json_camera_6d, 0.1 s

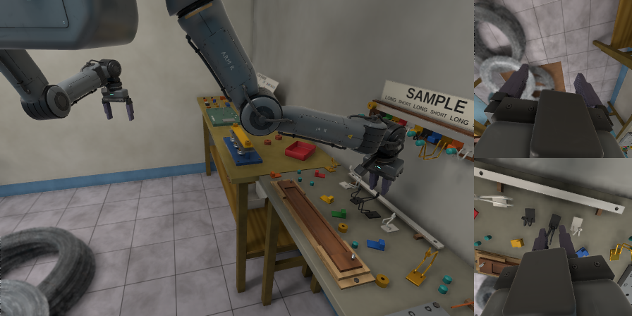R 452 93 794, 25 75 61, 60 37 -71, 26. L -526 -186 1128, 0 89 46, 99 7 -13, 94. Base. Camera 1387, 0 -89 -46
{"right": {"position": [0.452, 0.093, 0.794], "rotation": [0.757, -0.546, 0.359, 0.602, 0.370, -0.708], "gripper": 0.026}, "left": {"position": [-0.526, -0.186, 1.128], "rotation": [0.146, -0.455, 0.878, 0.989, 0.070, -0.129], "gripper": 0.094}, "base": [0.000, 0.000, 0.000]}

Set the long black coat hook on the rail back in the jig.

{"right": {"position": [0.454, 0.098, 0.799], "rotation": [0.757, -0.546, 0.359, 0.602, 0.370, -0.708], "gripper": 0.026}, "left": {"position": [-0.526, -0.186, 1.128], "rotation": [0.146, -0.455, 0.878, 0.989, 0.070, -0.129], "gripper": 0.094}, "base": [0.000, 0.000, 0.000]}
